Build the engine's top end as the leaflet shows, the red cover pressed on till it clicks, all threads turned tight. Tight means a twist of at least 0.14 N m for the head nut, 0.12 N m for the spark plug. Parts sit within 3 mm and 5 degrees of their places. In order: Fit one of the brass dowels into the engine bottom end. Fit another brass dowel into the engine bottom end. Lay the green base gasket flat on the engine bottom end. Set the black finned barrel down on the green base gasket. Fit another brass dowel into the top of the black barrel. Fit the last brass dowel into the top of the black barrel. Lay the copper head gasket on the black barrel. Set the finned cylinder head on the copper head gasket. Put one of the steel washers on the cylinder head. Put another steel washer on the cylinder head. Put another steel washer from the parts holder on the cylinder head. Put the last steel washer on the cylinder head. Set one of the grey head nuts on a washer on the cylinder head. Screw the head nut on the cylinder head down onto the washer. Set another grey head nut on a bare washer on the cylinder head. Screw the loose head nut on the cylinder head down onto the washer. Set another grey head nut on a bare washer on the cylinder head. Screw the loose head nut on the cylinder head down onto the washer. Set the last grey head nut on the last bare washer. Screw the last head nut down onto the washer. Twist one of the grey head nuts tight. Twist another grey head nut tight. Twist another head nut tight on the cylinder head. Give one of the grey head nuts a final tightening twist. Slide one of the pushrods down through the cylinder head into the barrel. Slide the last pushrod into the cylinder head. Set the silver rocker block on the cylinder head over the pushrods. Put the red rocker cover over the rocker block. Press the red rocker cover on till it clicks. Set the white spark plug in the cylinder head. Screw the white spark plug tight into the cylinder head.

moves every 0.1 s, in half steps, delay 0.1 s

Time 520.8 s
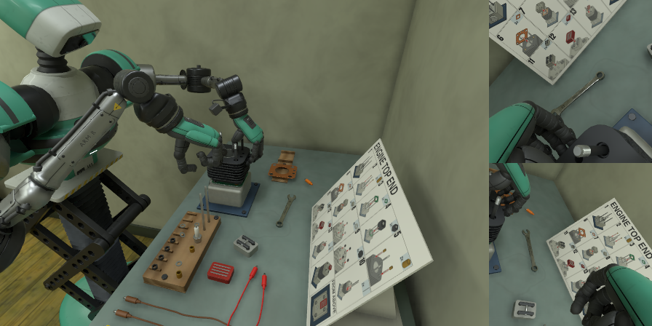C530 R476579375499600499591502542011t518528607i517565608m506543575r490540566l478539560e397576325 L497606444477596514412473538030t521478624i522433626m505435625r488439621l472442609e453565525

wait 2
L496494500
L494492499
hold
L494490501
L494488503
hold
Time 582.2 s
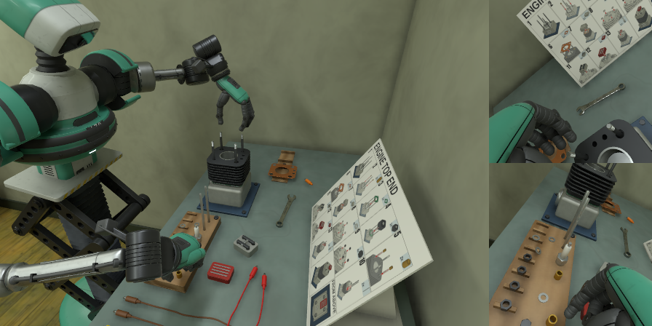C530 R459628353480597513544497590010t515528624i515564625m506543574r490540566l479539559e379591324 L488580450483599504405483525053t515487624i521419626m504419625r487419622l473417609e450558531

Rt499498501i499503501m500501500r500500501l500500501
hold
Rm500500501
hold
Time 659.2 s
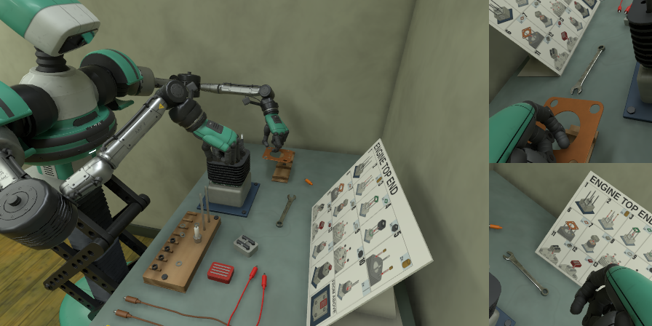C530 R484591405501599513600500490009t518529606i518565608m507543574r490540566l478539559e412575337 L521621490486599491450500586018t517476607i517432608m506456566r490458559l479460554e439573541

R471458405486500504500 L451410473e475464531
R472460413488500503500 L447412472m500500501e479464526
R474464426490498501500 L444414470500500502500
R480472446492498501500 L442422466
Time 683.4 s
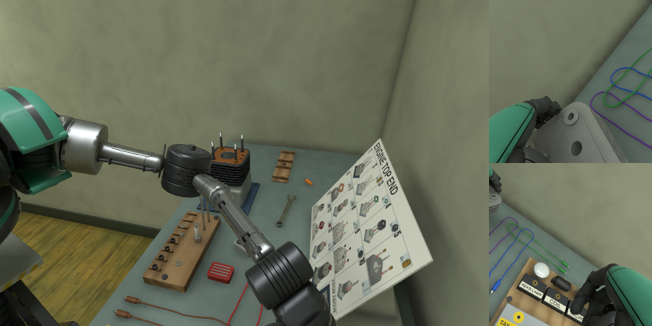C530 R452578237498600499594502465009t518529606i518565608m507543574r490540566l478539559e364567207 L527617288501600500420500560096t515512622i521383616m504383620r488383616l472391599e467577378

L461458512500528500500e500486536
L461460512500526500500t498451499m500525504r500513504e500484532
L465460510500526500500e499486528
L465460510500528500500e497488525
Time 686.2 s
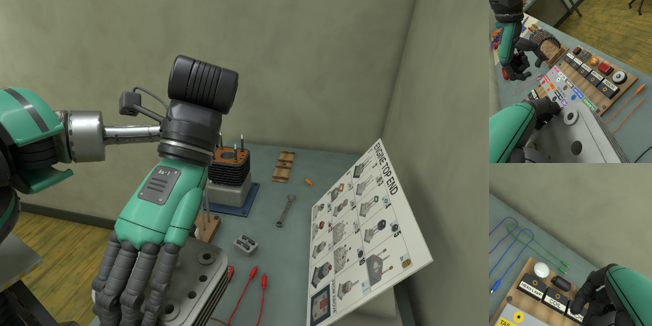C530 R452578237498600499594502465009t518529606i518565608m507543574r490540566l478539559e364567207 L474568306502600499545500589096t517512622i521383616m504384620r488384617l472391599e466563395

L490484503500512500500
hold
hold
hold
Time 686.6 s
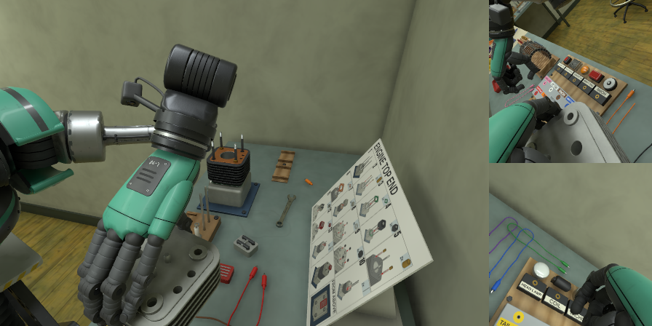C530 R452578237498600499594502465009t518529606i518565608m507543574r490540566l478539559e364567207 L472566306502600499551500586096t517512622i521383616m505384620r488384617l472391599e467563393

hold
L496494500
hold
L498494502
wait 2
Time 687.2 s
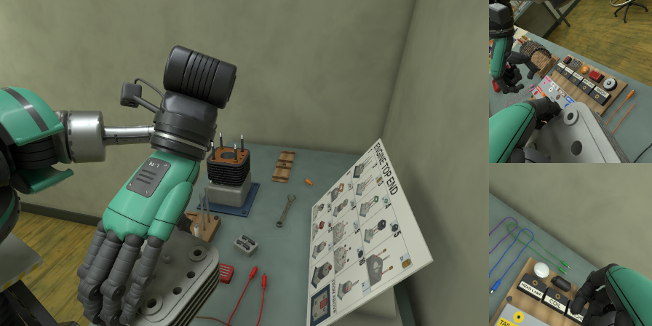C530 R452578237498600499594502465009t518529606i518565608m507543574r490540566l478539559e364567207 L472567306502600499551500586096t517512622i521383616m505384620r488384617l472391599e467563393

hold
B500502501
B498505502
B496511503
B494517505
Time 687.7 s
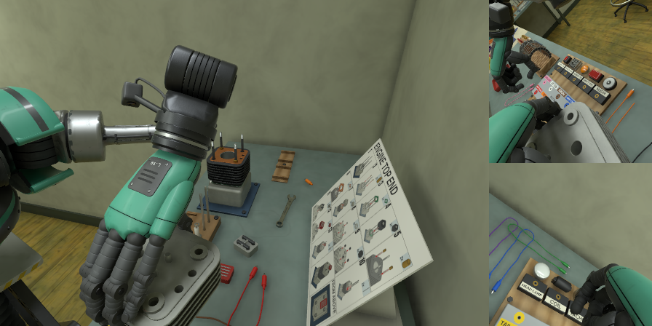C530 R452578238498600499594502465009t518529606i518565608m507543574r490540566l478539559e365567208 L472567307502600499551500586096t517512622i521383616m504384620r488384617l472391599e467563394

L497492506 B492523508
B490527510
B489532511
B487537513
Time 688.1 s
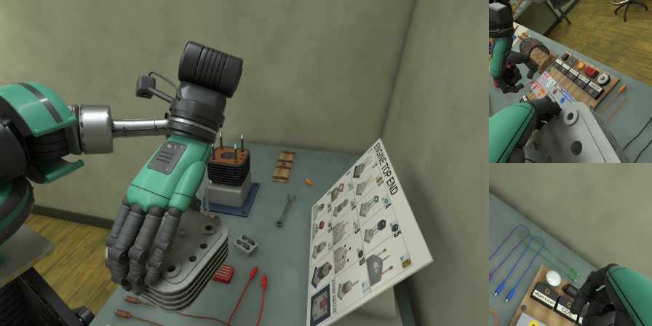C530 R456578249498600499595502467009t518529606i518565608m507543574r490540566l478539559e369567217 L474567319502600499549500587096t517512622i521383616m505384620r488384617l472391599e467563406

Lt494451499i501527507m501526504r502516505 B486542515
B484545516
B483548516
B482550517
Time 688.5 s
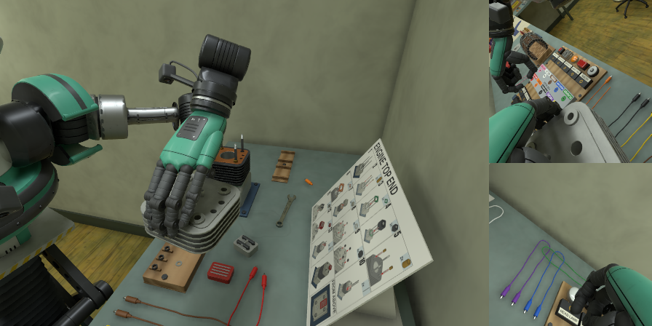C530 R463578271498600499596502471009t518529606i518565608m507543574r490540566l478539559e377567235 L478567341502600499546500589096t516512622i521383616m505384620r488384617l472390599e467563427

B481553518
B481554519
B480555519
B480555520
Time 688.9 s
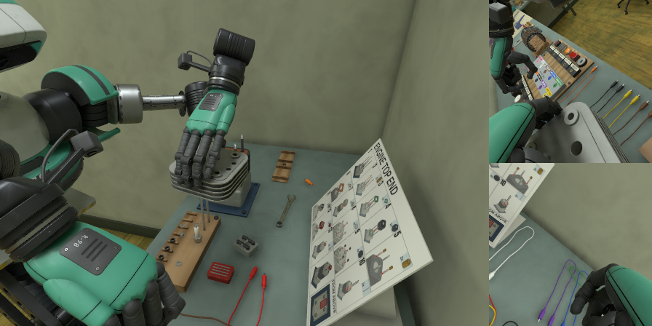C530 R469578299498600499597502476009t518529606i518565608m507543574r490540566l478539559e386567259 L481567370502600499541500591096t516512622i522383616m505384620r489384617l472390599e466563456

B480554519
B481553519
B482552518
B483550517
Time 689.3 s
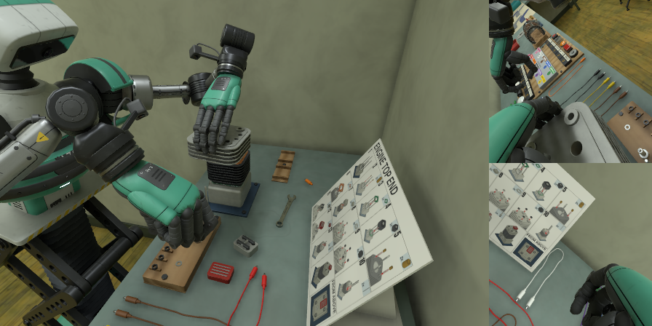C530 R475578329498600499598502482009t518529606i518565608m507543574r490540566l478539559e393567284 L483567401502600499536500593096t516513622i522383616m505384620r489384617l472390599e463563485

B484546516
Lt496451499m500526503r500517505 B485543515
B486539514
B487535512
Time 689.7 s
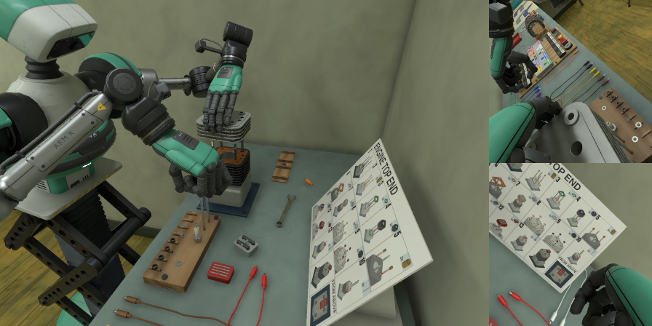C530 R479578358498600499599502487009t518529606i518565608m507543574r490540566l478539559e401567311 L483567430502600499531500595096t516513622i522383616m505384620r488384617l472390599e458563516

B489530511
B492525509
B494519507
B495514504
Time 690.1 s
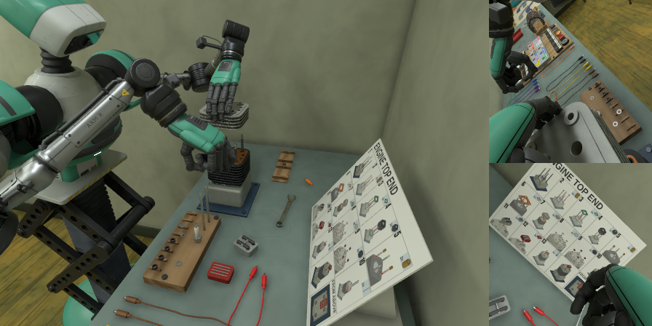C530 R480578373498600498599502490009t518529606i518565608m507543574r490540566l478539559e403567321 L482567445502600499528500596096t516512622i522383616m505384620r488384617l472390599e456563527

B497508503
hold
hold
hold
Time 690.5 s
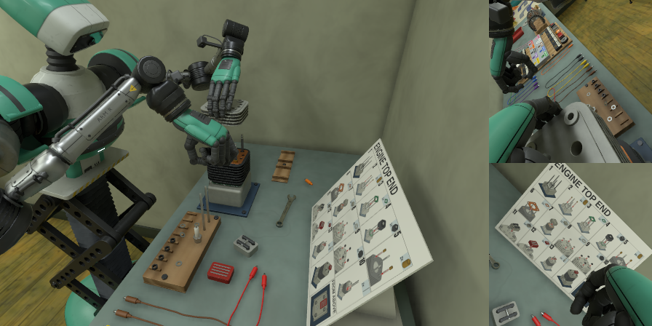C530 R481578378498600498600502491009t518529606i518565608m507543574r490540566l478539559e404567326 L482567450502600499527500596096t516512622i522383616m505384620r488384617l472390599e455563532

hold
hold
Lt497451499r501517505
hold
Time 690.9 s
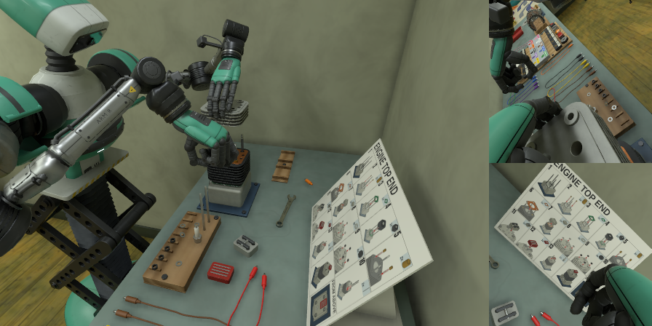C530 R481578378498600499600502491009t518529606i518565608m507543574r490540566l478539559e404567325 L482567449502600499527500596096t516512622i522383616m505384620r488384617l472390599e455563532

hold
hold
R498492500 L498486500
R496478500e501496508 L496472500e503494488
